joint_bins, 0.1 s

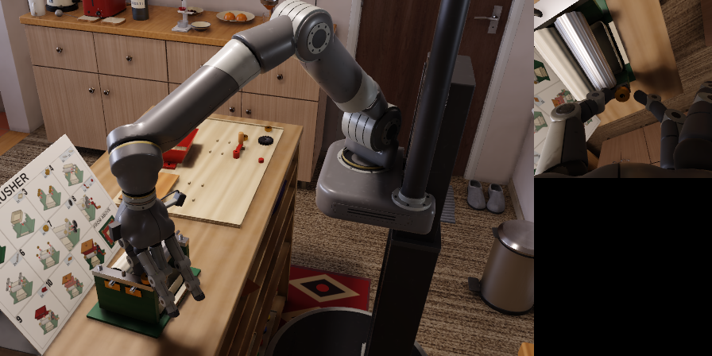R joints -55 39 -2 80 -19 72 -117, 437 515 146, 1 0 -100, -87 50 -1, 36, tips 0 -31 176, 30 123 158, 0 29 178, -30 125 157. Torso joints 798. Base. Camera 37 1229 877, 19 -82 -53, -97 -25 4

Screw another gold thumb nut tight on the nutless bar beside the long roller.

128 128 128 128 128 128 128 52 128 130 128 128 128 128 128 126 128 128 128 128 128 128 128 128
